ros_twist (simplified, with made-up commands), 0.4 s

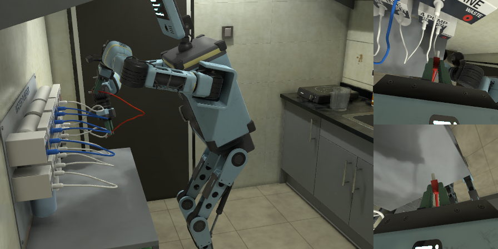R 458 -106 895, -14 30 -94, -47 -86 -20, 14. L 511 -15 1138, 44 -14 -89, 0 -99 16, 14. Base. Camera 525 1753 1532, -23 -92 -31, -97 25 -1

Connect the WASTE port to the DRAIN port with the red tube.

right_twist: {linear: {x: 0.244, y: -0.006, z: 0.002}, angular: {x: 0.19, y: -1.31, z: 0.38}}
right_gripper: {position: 0.000}
left_twist: {linear: {x: 0.155, y: -0.129, z: -0.049}, angular: {x: -0.37, y: -0.03, z: 0.01}}
left_gripper: {position: 0.000}
cmd_vel: {linear: {x: 0.000, y: 0.000}, angular: {z: 0.000}}
